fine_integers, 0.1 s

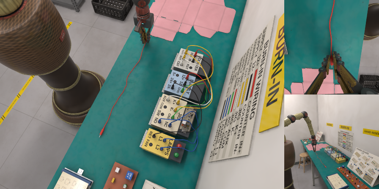R 617 107 44, 5 1 -100, -97 23 -4, 10. Base. Camera 711 -587 895, -8 38 -92, 99 11 -5
61742,10749,4362,-19239,24270,-300,989,0,0,0

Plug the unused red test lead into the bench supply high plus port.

62275,9816,6875,-19992,23313,-1572,600,-7,-7,2
